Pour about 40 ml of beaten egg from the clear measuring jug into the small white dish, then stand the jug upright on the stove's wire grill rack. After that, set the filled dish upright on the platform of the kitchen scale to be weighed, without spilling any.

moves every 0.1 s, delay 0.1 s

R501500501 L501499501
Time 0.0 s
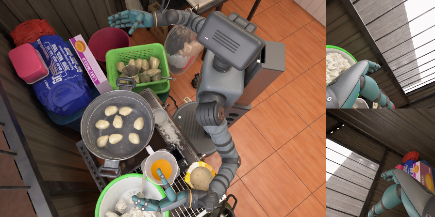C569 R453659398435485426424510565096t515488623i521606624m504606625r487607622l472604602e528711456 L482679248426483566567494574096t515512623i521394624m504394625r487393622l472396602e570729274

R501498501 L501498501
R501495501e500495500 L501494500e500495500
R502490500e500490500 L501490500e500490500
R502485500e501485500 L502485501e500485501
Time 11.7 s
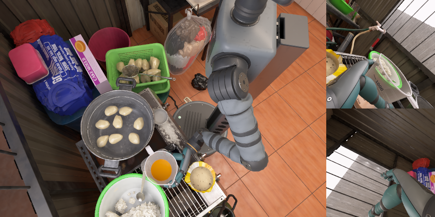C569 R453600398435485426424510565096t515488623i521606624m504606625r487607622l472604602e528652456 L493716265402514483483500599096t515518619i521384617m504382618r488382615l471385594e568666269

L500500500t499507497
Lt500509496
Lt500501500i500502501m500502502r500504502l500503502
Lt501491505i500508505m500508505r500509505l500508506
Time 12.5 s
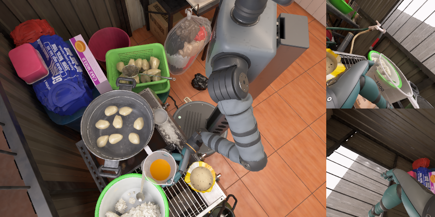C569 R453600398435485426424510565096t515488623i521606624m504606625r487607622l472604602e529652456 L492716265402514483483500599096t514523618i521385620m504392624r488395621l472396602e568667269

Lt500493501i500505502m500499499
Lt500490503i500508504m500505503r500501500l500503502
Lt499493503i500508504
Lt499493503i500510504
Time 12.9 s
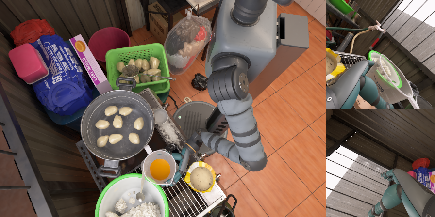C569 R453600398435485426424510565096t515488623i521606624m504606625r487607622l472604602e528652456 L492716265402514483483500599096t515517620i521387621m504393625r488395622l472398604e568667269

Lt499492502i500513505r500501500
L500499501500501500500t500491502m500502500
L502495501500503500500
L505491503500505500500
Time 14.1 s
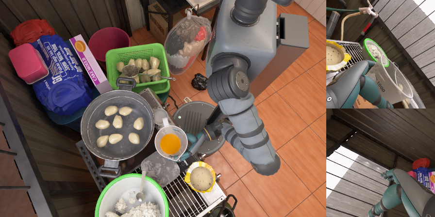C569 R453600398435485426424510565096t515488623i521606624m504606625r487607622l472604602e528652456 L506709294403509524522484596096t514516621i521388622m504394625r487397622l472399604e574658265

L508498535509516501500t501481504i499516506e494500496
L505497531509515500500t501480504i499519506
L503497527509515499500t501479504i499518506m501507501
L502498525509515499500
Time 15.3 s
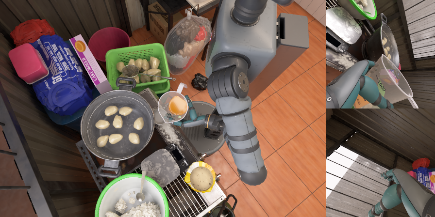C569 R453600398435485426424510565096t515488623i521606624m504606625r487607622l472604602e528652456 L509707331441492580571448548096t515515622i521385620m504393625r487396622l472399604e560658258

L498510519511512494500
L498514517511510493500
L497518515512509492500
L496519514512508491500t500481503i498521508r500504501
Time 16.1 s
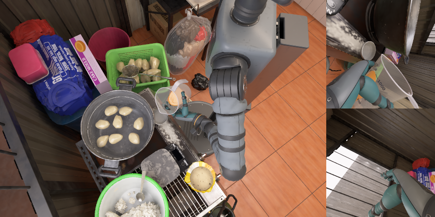C569 R453600398435485426424510565096t515488623i521606624m504606625r487607622l472604602e528652456 L507719344458475587564424509096t516513622i521385620m504392625r487395622l472399604e549667262

L500503502502501498500t498484502
hold
hold
L501500500t497485502i500522507r501507502
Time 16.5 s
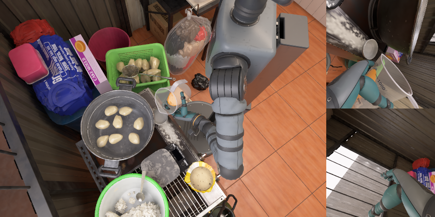C569 R453600398435485426424510565096t515488623i521606624m504606625r487607622l472604602e528652456 L507720344458475587563422507096t516513622i521385620m504392625r488395621l472399604e549668262

Lt500474505i500527508m500516501r500504501l500504502
hold
L501499500
L501499500501500501500
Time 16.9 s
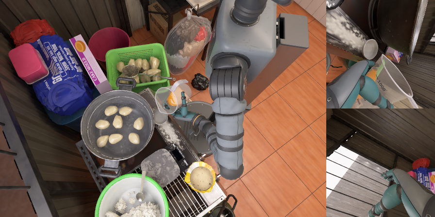C569 R453600398435485426424510565096t515488623i521606624m504606625r487607622l472604602e528652456 L507720344458475587563422507096t515517621i521390622m503394625r487396622l472402606e549668262

L502499499502499501500
L502499498503499501500
L502499498503499500500
L501499498504499499500
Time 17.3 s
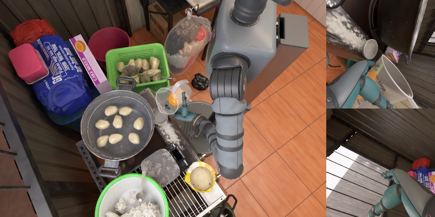C569 R453600398435485426424510565096t515488623i521606624m504606625r487607622l472604602e528652456 L507720344458472586564423506096t515517621i521390622m503395625r487396622l472402606e549668263

L501499499505499498500
L500499499505499497500
L500499499505500495500
L500499498506500495500
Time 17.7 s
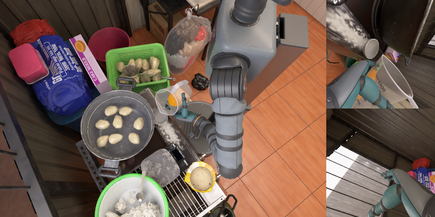C569 R453600398435485426424510565096t515488623i521606624m504606625r487607622l472604602e528652456 L507720343455467583559420501096t515517621i521390622m503395625r487396622l472402606e548668263

L499499498506500495500
L499499498505500495500i499521506m501512501
L499499498504500496500
L500500499504500496500
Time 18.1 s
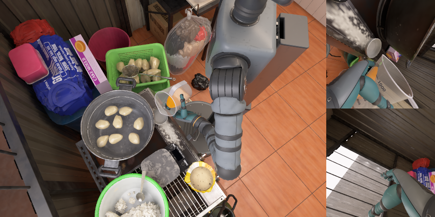C569 R453600398435485426424510565096t515488623i521606624m504606625r487607622l472604602e528652456 L506719342453465581554416495096t515517621i521389622m504395625r487396622l472402606e547668262

L500500499503500497500
L500499499503500498500
L500498499502500498500
L500499499501500499500
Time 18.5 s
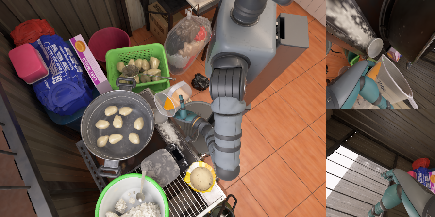C569 R453600398435485426424510565096t515488623i521606624m504606625r487607622l472604602e528652456 L506719342451463579550414491096t515517621i521389622m504395625r487396622l472403606e546667261

hold
hold
hold
hold
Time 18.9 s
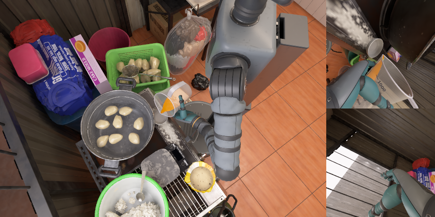C569 R453600398435485426424510565096t515488623i521606624m504606625r487607622l472604602e528652456 L506719341451463579550414491096t515517621i521389622m504395625r487396622l472403606e546667261

L501499500501500499500
L500499500502500499500
L500499500502500499500
L501498500501500499500
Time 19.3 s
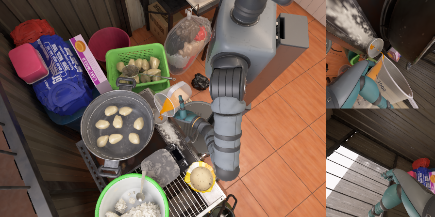C569 R453600398435485426424510565096t515488623i521606624m504606625r487607622l472604602e528652456 L505719341451462578549413489096t515517621i521389622m504395625r487396622l472403606e545667261

L501498500501500499500
L501499499501500499500
hold
hold
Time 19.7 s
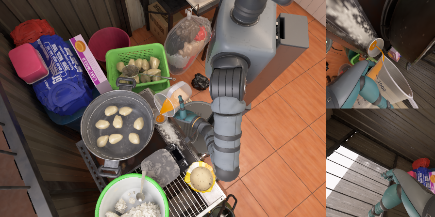C569 R453600398435485426424510565096t515488623i521606624m504606625r487607622l472604602e528652456 L505719341450462578548413488096t515517621i521389622m504395625r487396622l472403606e545667261

hold
hold
hold
L500499500
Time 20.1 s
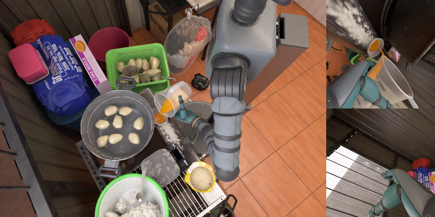C569 R453600398435485426424510565096t515488623i521606624m504606625r487607622l472604602e528652456 L505719341450462578548413488096t515517621i521389622m504395625r487396622l472403606e545667261

L500499500501500499500
hold
hold
hold
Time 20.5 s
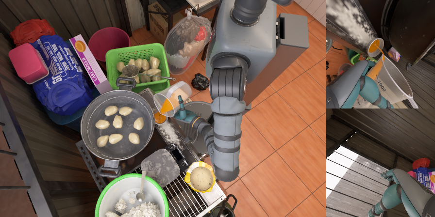C569 R453600398435485426424510565096t515488623i521606624m504606625r487607622l472604602e528652456 L505719341450462578547413488096t515517621i521389622m504395625r487396622l472403606e545667261

hold
hold
hold
hold
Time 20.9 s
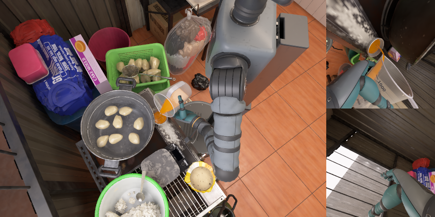C569 R453600398435485426424510565096t515488623i521606624m504606625r487607622l472604602e528652456 L505719341450462578547413488096t515517621i521389622m504395625r487396622l472403606e545667261

L501499500
hold
L501499500501500499500
hold
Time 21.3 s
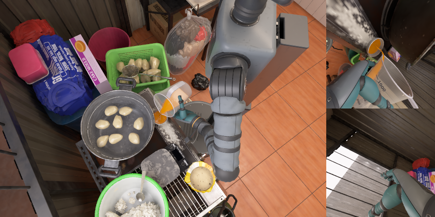C569 R453600398435485426424510565096t515488623i521606624m504606625r487607622l472604602e528652456 L505718341450462578546412487096t515517621i521389622m504395625r487396622l472403606e545667260

hold
hold
hold
hold
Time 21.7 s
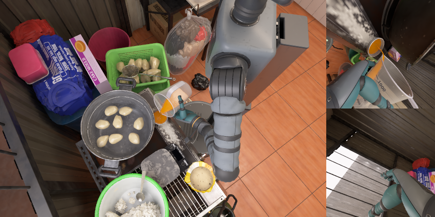C569 R453600398435485426424510565096t515488623i521606624m504606625r487607622l472604602e528652456 L505718341450462578546412487096t515517621i521389622m504395625r487396622l472403606e545667260

hold
hold
hold
hold
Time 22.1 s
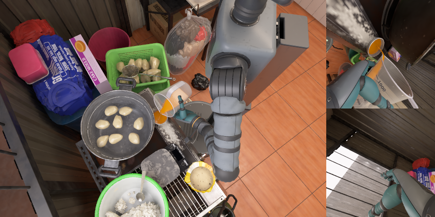C569 R453600398435485426424510565096t515488623i521606624m504606625r487607622l472604602e528652456 L505718341450462578546412487096t515517621i521389622m504395625r487396622l472403606e545667260

hold
hold
hold
hold
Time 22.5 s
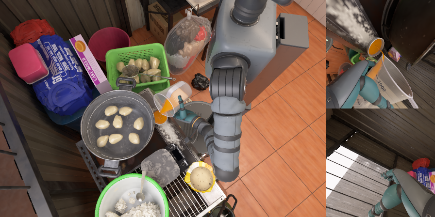C569 R453600398435485426424510565096t515488623i521606624m504606625r487607622l472604602e528652456 L505718341450462578546412487096t515517621i521389622m504395625r487396622l472403606e545667260

hold
hold
hold
hold
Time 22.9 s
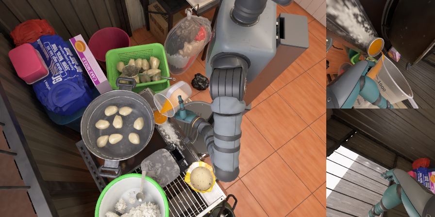C569 R453600398435485426424510565096t515488623i521606624m504606625r487607622l472604602e528652456 L505718341450462578546412487096t515517621i521389622m504395625r487396622l472403606e545667260

L501501500499500502500
L502502501497500504500
L503502502494500505500
L503501503493500506500
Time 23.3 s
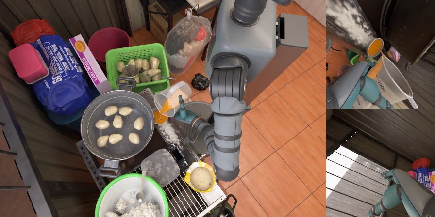C569 R453600398435485426424510565096t515488623i521606624m504606625r487607622l472604602e528652456 L506719341451463579550414490096t515517621i521389622m504395625r487396622l472403606e545667261

L503500503493500507500
L503500502493500507500
L503500502492500507500
L503500502492500508500
